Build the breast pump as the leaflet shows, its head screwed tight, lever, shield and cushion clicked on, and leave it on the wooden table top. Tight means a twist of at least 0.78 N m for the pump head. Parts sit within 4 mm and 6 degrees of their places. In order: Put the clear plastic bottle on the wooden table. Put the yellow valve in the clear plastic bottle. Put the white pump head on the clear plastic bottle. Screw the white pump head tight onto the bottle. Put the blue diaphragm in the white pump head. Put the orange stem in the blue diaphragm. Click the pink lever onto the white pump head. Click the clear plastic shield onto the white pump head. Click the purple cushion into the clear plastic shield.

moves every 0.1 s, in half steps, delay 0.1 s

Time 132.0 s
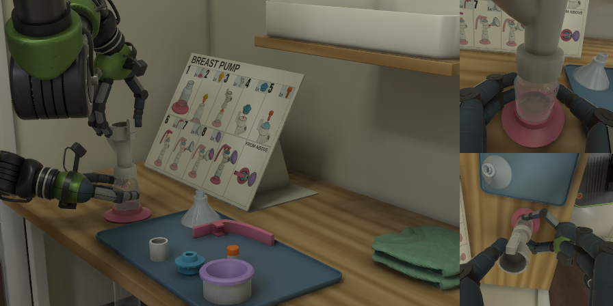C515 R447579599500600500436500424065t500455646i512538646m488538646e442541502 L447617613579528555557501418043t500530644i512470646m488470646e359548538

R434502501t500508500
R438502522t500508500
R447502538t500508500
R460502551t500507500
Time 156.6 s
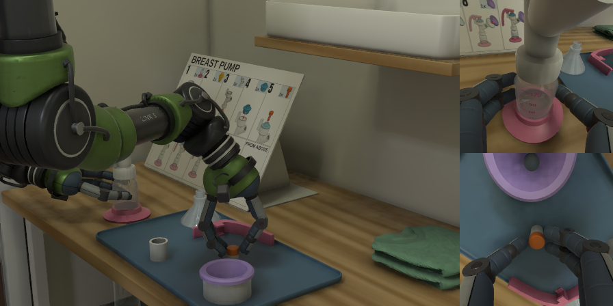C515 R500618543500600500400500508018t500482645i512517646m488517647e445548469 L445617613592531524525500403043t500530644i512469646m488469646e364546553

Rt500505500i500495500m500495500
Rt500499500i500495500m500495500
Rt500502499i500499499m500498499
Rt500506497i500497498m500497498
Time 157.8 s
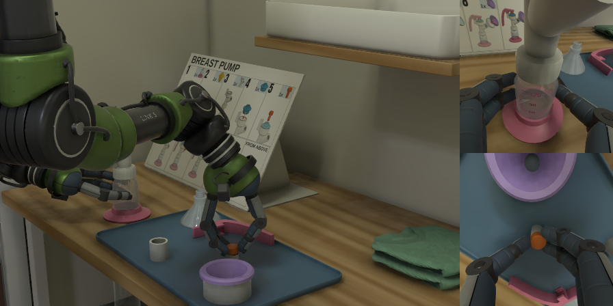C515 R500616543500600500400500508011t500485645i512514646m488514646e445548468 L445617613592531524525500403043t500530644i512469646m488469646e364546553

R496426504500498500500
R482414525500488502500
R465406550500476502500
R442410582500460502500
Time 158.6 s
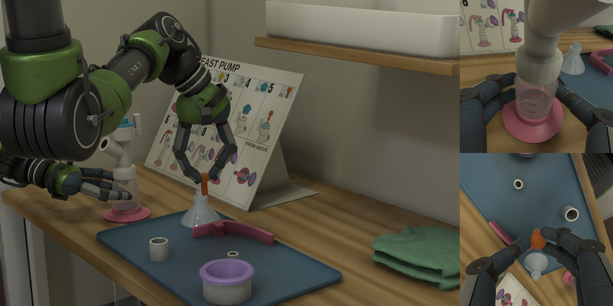C515 R487590563500600499403500476011t500485645i512514646m488514646e446547475 L445617613592531524526500403043t500530644i512469646m488469646e364546553

R412430618502440502500
R410428616502442502500
R410428616502442500500
R410428616502442500500
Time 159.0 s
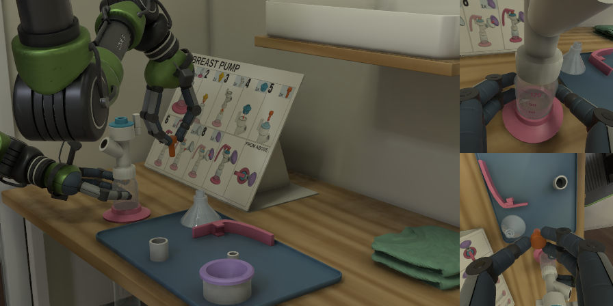C515 R472579583499600499417499444011t500485645i512514646m488514646e447545489 L445617613592531524526500403043t500530644i512469646m488469646e364546553

R408432616502442500500
R406438616502440500500
R408448610502442500500
R424474591502452500500
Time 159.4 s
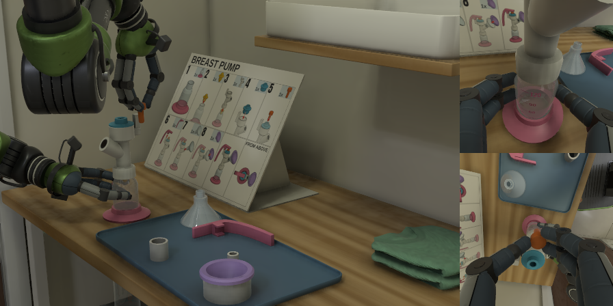C515 R456568603500600499441499419011t500485645i512514646m488514646e445540505 L445617613592531524526500403043t500530644i512469646m488469646e364546553

R443498566504466500500
R468512534502480500500
hold
R498502500
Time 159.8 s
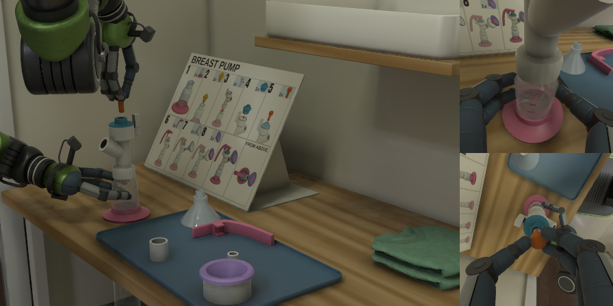C515 R447567614501600500458500409011t500485645i512514646m488514646e442535515 L445617614592531524526500403043t500530644i512469646m488469646e364546553

hold
Lt500467488i500531489m500532488
hold
R500498498502500500500
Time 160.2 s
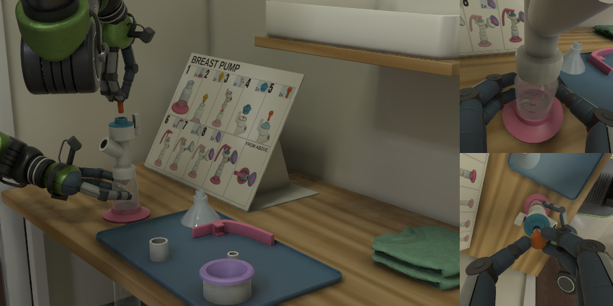C515 R447567614500600500458500409011t500485645i512514646m488514646e442535515 L445617613592531524525500403043t500530644i512469646m488470646e364546553

R500500498
R498504498
R498512498
R498522498500500498500
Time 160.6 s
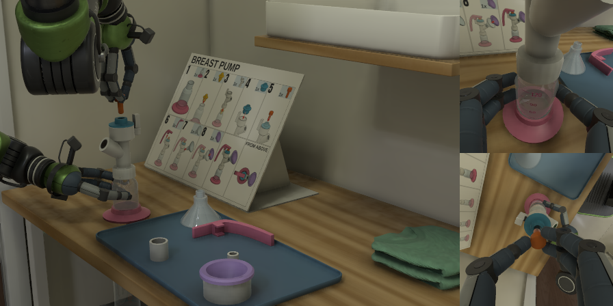C515 R447568615500600501458501409011t500485645i512514646m488514646e442535515 L445617613592531524525500403044t500530644i512469646m488470646e364546553

R498530496
R498532496
R500530496
R500526496
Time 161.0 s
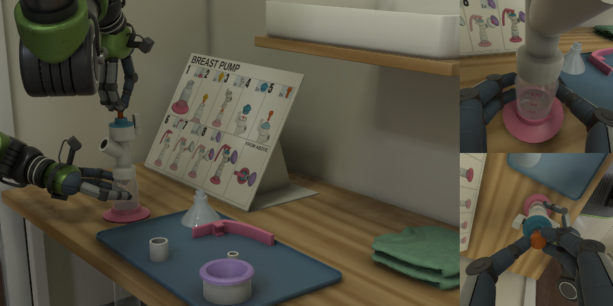C515 R447572615501600501458501409011t500485645i512514646m488514646e442536514 L445617613592531524525500403044t500530644i512469646m488470646e364546553

R500520496t500506498
R500512498
hold
hold
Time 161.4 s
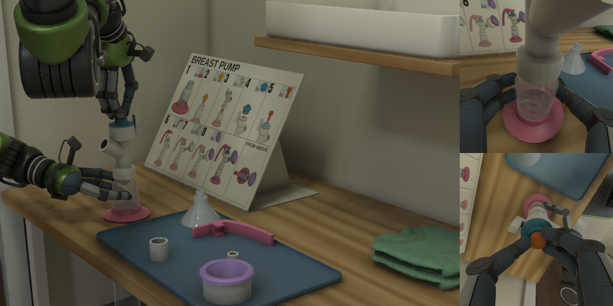C515 R447576615501600501458501409011t500485645i512514646m488514646e442536513 L445617613592531524525500403044t500530644i512469646m488470646e364546553

hold
hold
hold
R502498496
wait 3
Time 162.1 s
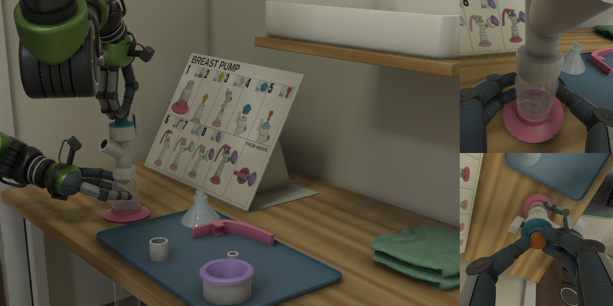C515 R447576615501600501458501409011t500485645i512514646m488514646e442536513 L445617614592531524525500403044t500530644i512469646m488470646e364546553

R500500496t500505498i500495498m500495498
Rt500502499i500498499m500498499
Rt500499500i500501500m500501500
Rt500498500i500503500m500502500
Rt500498500i500503500m500503500
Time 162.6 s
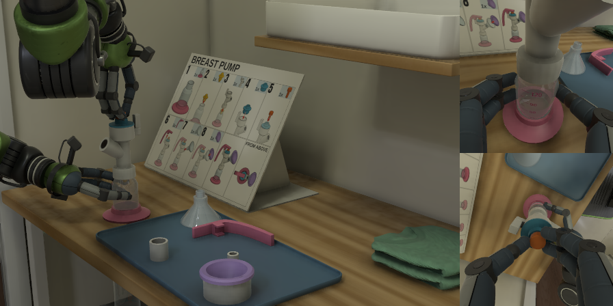C515 R447576614501600501458501409013t500484645i512514646m488514646e442536513 L445617613592531524525500403044t500530644i512469646m488470646e364546553

hold
R502494496
R507474492500502500500t500499500i500501500m500501500
R519458485500504502500t500497500i500503500m500503500
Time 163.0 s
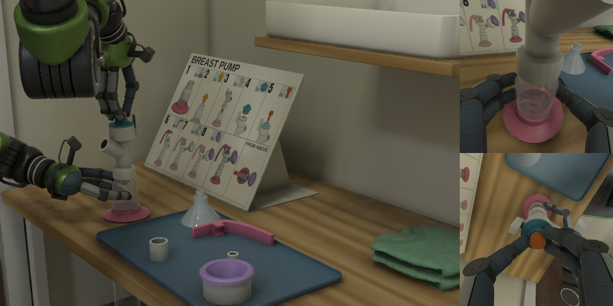C515 R447576614501600501458501409018t500482645i512517646m488517646e442536513 L445617613592531524525500403044t500530644i512469646m488470646e364546553

R548474465500510504500
R580512447500516504500
R598554439500518504500
R604580443502518502500
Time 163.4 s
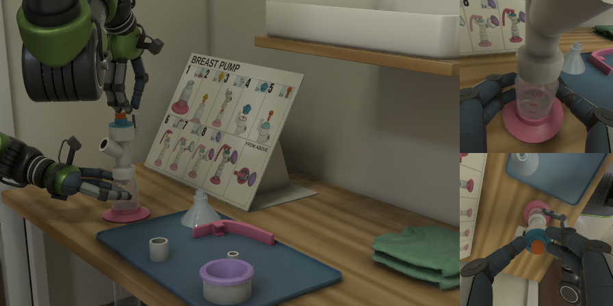C515 R453573610500600501454500411023t500479645i512520646m488520646e445538510 L445617614592531524525500403044t500530644i512469646m488470646e364546553

R604592445502516500500
R604594445502516500500
R604588441500516500500
R607582435498516500500
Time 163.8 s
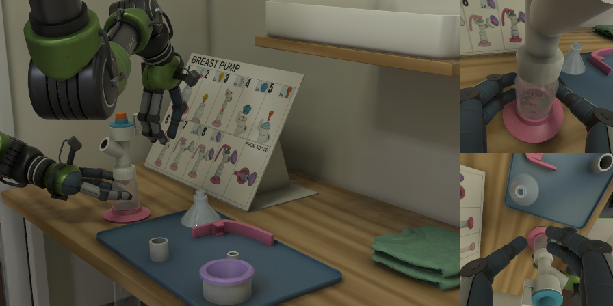C515 R471587601499600501445500416023t500479645i512520646m488520646e449542501 L445617613592531524525500403044t500530644i512469646m488470646e364546553

R609576431498516498500
R611572427498516498500
R609568427500516498500
R605562431500514498500
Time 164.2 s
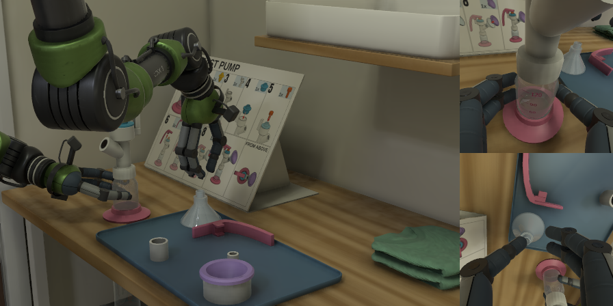C515 R489600591499600500438499422023t500479645i512520646m488520646e453543494 L445617613592531524525500403044t500530644i512469646m488470646e364546553

R588554438500512498500
R570542451500510498500
R542524469
hold
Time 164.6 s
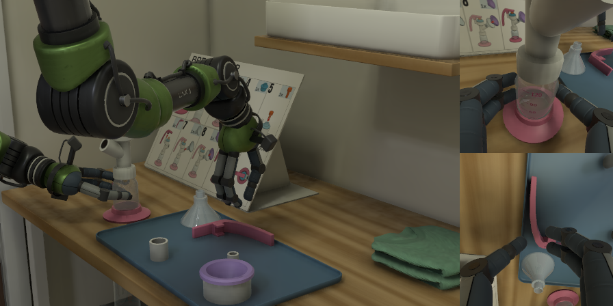C515 R505610580499600500432500427023t500479645i512520646m488520646e455544490 L445617613592531524525500403044t500530644i512469646m488470646e364546553

hold
hold
hold
hold
hold
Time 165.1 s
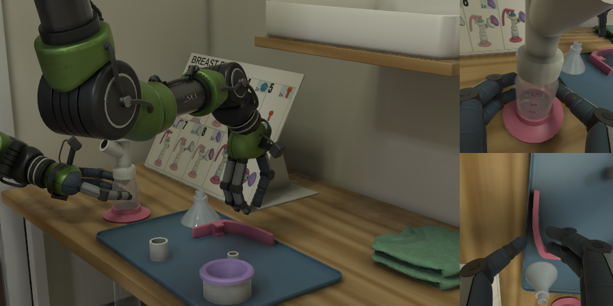C515 R508612579499600500431500427023t500479645i512520646m488520646e456544490 L445617613592531524525500403044t500530644i512469646m488470646e364546553

R498498500
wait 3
R500512500498500498500
R500526502
R500542502
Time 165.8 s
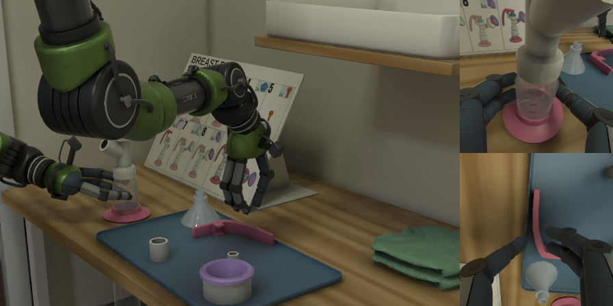C515 R508612579500600500431500427023t500479645i512520646m488520646e456544490 L445617613592531524525500403044t500530644i512469646m488470646e364546553

R498550502
R498546500
R498538500
R500522498
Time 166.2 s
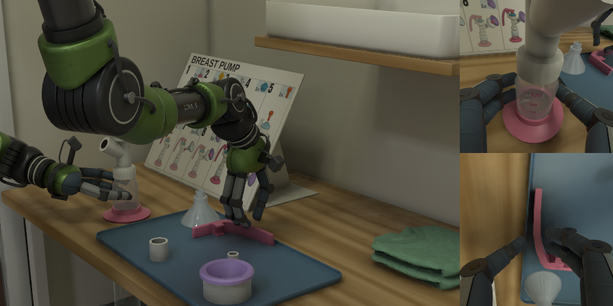C515 R508620579500600499431500427023t500479645i512520646m488520646e457544492 L445617613592531524525500403044t500530644i512469646m488470646e364546553

hold
hold
Rt500503500i500497500m500497500
Rt500504500i500496500m500496500
